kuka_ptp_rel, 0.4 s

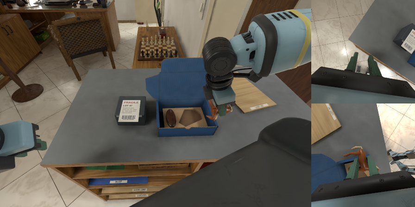R joints -26 121 42 128 97 -90 -8, 355 -365 1002, -14 -33 -94, -92 39 0, 26. L joints 96 43 -61 137 -109 110 82, 408 173 1057, 40 0 -92, -1 -100 -1, 30. Torso joints 451. Base. Head -24 47. Camera 160 -32 1365, 62 -28 -73, -41 -91 0

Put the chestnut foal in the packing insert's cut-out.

R: PTP_REL {A1 -12.57, A2 13.13, A3 2.27, A4 -13.03, A5 -0.06, A6 8.60, A7 0.83}
R: GRIP(19.9)
L: PTP_REL {A1 -0.12, A2 0.00, A3 -0.07, A4 0.05, A5 -0.09, A6 -0.03, A7 0.04}
